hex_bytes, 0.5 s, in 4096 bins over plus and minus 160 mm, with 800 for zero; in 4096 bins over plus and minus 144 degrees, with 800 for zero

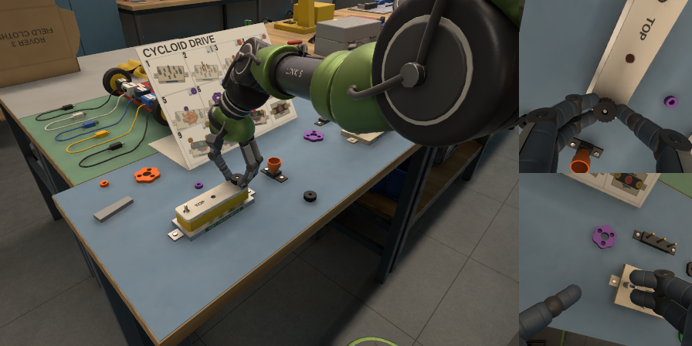R 234 318 769, -29 88 36, 36 -25 90, 49, tips 0 -34 131, 12 33 132, -12 33 132. L -48 385 554, 5 100 -4, -90 6 44, 18, tips 0 19 145, 12 -16 146, -12 -16 147. Base. Camera 449, 0 56 83, 100 0 0

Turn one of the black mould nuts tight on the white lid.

8008008008008008009BB8008008008008008008008008007FF8047FF8018078BCF90800800800800800800800800800800800800
